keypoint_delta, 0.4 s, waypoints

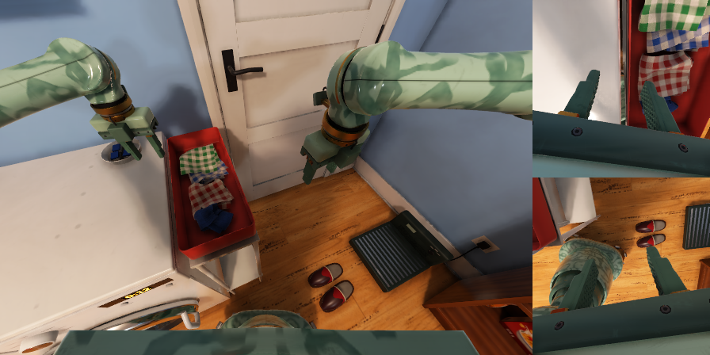R 122 312 261, -3 99 10, 88 -2 48, 59. L -318 337 348, 1 100 -1, 99 -1 15, 51. Base. Head 0 52. Camera 1297, 0 79 62, 100 0 0

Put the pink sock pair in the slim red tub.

R499500500500499499500499499 L498500500501501499501501499 B484526614 E501500
